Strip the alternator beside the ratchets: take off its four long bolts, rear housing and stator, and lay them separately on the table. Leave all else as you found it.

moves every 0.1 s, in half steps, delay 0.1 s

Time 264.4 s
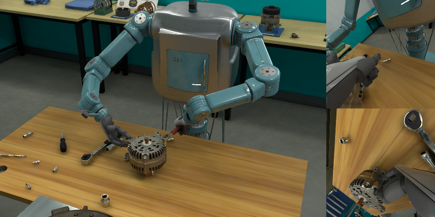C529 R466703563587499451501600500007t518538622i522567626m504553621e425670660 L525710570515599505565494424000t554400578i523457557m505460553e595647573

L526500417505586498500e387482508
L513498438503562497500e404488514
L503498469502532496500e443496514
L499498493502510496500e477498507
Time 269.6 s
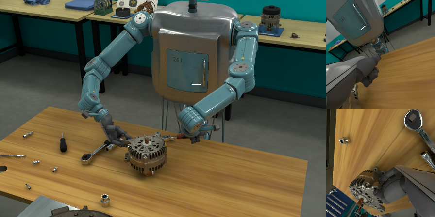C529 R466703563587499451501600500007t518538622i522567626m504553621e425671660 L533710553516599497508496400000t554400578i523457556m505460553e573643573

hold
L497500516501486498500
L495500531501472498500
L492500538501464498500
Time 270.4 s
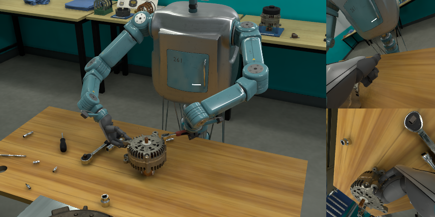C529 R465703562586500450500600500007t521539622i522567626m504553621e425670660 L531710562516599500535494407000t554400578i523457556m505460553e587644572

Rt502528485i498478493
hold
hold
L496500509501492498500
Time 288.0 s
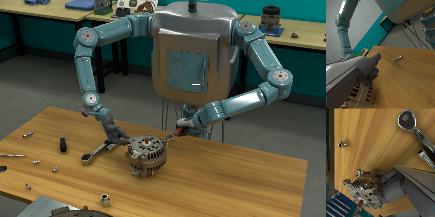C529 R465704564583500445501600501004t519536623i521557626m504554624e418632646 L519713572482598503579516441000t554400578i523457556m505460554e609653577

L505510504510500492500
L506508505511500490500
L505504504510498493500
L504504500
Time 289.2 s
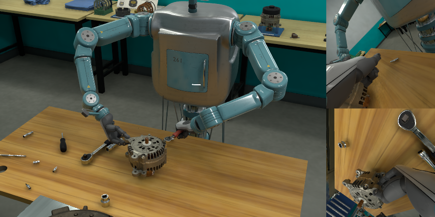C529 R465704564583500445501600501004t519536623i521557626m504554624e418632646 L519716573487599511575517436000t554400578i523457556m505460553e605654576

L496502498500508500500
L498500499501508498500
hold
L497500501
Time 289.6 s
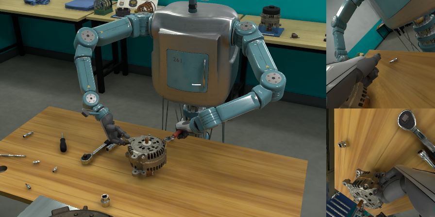C529 R465704564583500445501600501004t519536623i521557626m504554624e418632646 L519716573487599511572517433000t554400578i524457556m505460553e603654576

hold
hold
L499496502500498489500
L502492501502496481500
L504490500502498477500
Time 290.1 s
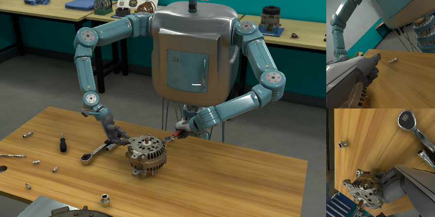C529 R465704564583500445501600501004t519536623i521557626m504554624e418632646 L520715573491599511574514434000t554400578i524457556m505460553e603654576

L505492498499500478500
L508492497499502478500
L508492497499502478500
L507492494498502479500
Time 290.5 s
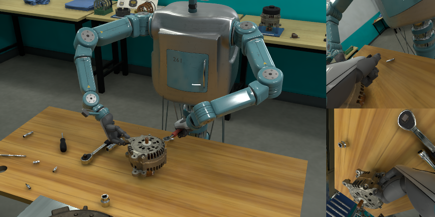C529 R465704564583500445501600501004t519536623i521557626m504554624e418632646 L522714573505599510576503435000t554400578i524456557m505460553e600650574

L506492496499500482500
L504494495499502487500
L503498497500504491500
hold
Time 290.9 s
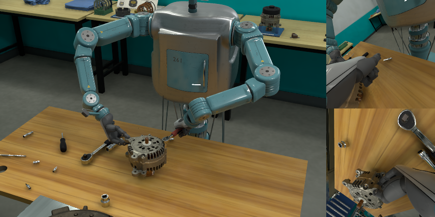C529 R465704564583500445501600501004t519536623i521557626m504554624e418632646 L523712572515598508575494434000t554400578i523456557m505460554e597647573

L501500498
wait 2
L497498503503496497500
L492498507503490497500
Rt493542474i497464477m501491495 L487502509501486498500
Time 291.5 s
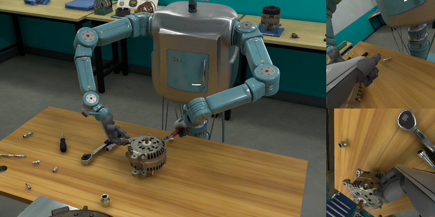C529 R465704564583500445501600501004t519536623i521557626m504554624e418632646 L523712572516598508575493434000t554400578i523456557m505460554e596646573

L489504510501486498500
L488504508501486498500e498494499
Rm500492496 L486504507503486499500
L483504508501484498500
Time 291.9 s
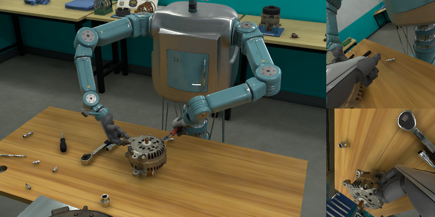C529 R465704564583500444500600501004t519536623i521557625m505554624e418631645 L521712574515598509581493442000t554400578i524457556m505460553e598646573

L481504507502484496500
L486502502502488495500
Ri497467480m500492496 L485502500504490495500
L485502500504492495500
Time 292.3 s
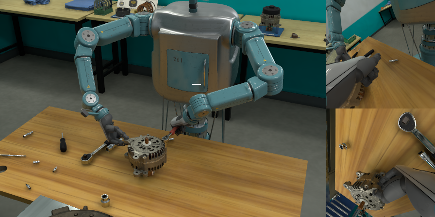C529 R465704563583501444500600501004t519536623i521555625m505554624e418631645 L520712576512599510586494449000t554400578i524457556m505460553e599646573

L485502500503492493500
L485502500503492493500
L483502499503492493500
hold
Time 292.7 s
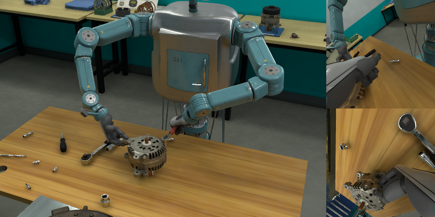C529 R464704563583501444499600501004t519536623i521556625m504554624e418631645 L519712577511599510588495452000t554400578i524458556m505460553e600646573

hold
hold
L485500495505494489500
R514500508 L481500498504490486500
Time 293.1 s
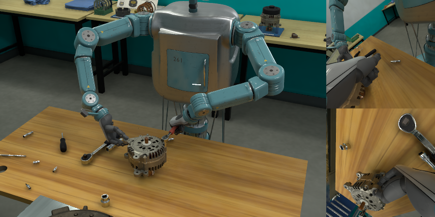C529 R464704563583501444499600501004t519536623i521556625m504554624e418631645 L518712577510599510588496454000t554400578i524458556m505460553e600646573

Rt503543472i498469482m501488492e494512508 L478502499503490488500
R517500510 L477502498504490491500
L477504496504490491500
L478502495505490489500
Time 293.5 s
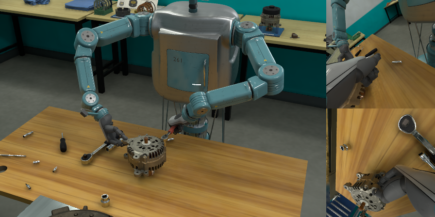C529 R464704563582501443499600500003t522537623i522556625m506554624e418632646 L517712578510599510590495458000t554400578i524458555m505460553e600645573

R518500513 L476504496505490489500
L476502496507490490500
L476502496507490490500
R519498511 L476504494505490489500
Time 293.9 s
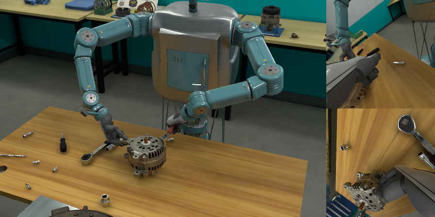C529 R464704563582501443498600500003t522537623i522556625m506554624e417632646 L515712579510599511592495462000t554400578i524458555m505460553e600645573

L476504496505490489500
L478504495505492489500
R516500509 L483502494
R516500509
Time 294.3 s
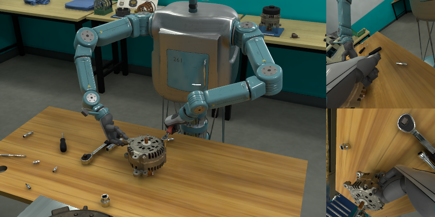C529 R464704563582501443498600500003t522537623i522556625m506554624e417632647 L513712579509599512594495467000t554400578i524458556m505460553e599645573

L487504494504498491500
hold
hold
L486504496504498491500
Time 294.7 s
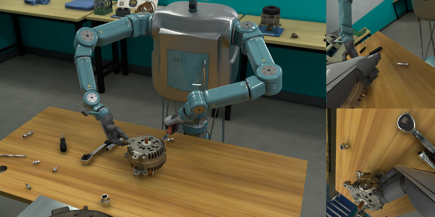C529 R465704563582501443498600500003t522537623i522556625m506554624e417632647 L513712579509599512595495468000t554400578i524458556m505460553e598645573

R514500508 L484504497504496491500
L481502498504494491500
R513500510 L479502497504494491500
L479504497503494493500
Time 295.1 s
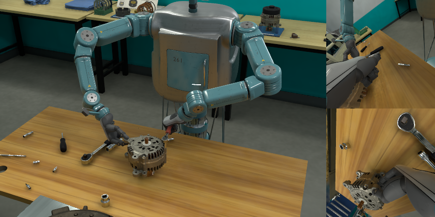C529 R465704564582501443498600500003t522536623i522556625m506554624e417632647 L511712579509599513596495472000t554400578i524457556m505460553e598645573

R514500508 L484504497503496493500
L485504500503496493500e475494497
R511500505 Le476492496
L489504500502500495500
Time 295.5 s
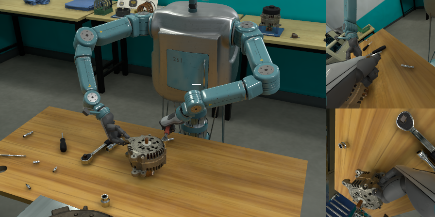C529 R465704565583501444499600500003t521536623i521556625m506554624e417632647 L509712579509599514597495477000t554400578i524457556m505460553e596645572

L493504501
hold
hold
R507500499 L513504501501518494500
